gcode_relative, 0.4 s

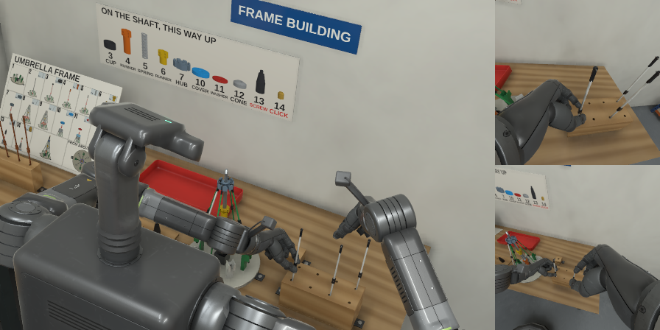R 408 -252 381, 4 50 -87, 100 -9 0, 5, tips 15 33 124, 15 61 126, 6 43 74, -10 40 66, -22 39 60. L 506 -135 139, 9 -69 -72, -99 -15 2, 6, tips 16 -32 125, 16 -62 126, 6 -44 74, -10 -40 66, -22 -39 60. Base. Camera -572 -457 1247, 74 32 -59, 44 -90 6

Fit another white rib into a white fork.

T2 G91 G1 X0.0 Y0.0 Z0.0 A0.0 B0.0 C0.0 S0.0
T2 M100 (thumb) 0.0 -5.8 -0.2
T2 M100 (index) 1.0 6.1 -0.1
